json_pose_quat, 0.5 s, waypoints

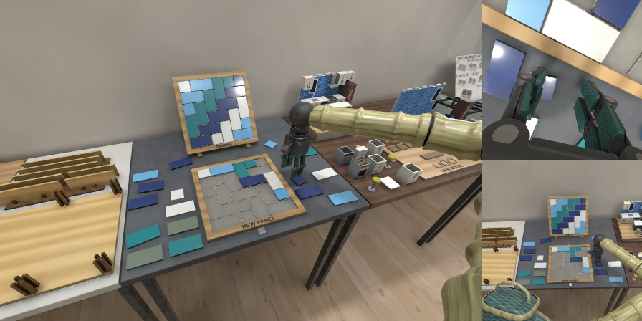R 734 -355 59, 1 0 -100, 97 26 1, 52. Base. Camera 134 -19 624, 76 -16 -63, -21 -98 0
{"arm": {"position": [0.734, -0.355, 0.059], "rotation": [0.004, 0.608, 0.794, 0.004], "gripper": 0.052}, "base": [0.000, 0.000, 0.000]}

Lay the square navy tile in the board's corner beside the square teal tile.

{"arm": {"position": [0.710, -0.386, 0.046], "rotation": [0.002, 0.590, 0.807, 0.000]}}
